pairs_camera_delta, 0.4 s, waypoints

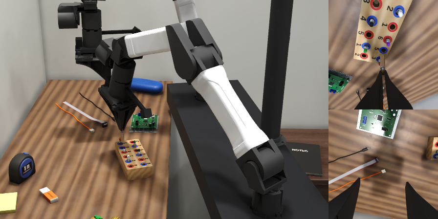R -168 -108 1650, -2 91 41, 13 41 -90, 75. L -117 48 1522, -22 74 64, -78 26 -57, 4. Camera 784, 0 -91 -42

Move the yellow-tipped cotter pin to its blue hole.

R: position x=+0 y=+0 z=+0 | L: position x=-3 y=+8 z=+2 rotation rx=-0.4 ry=-0.1 rz=-0.4 grip=-4
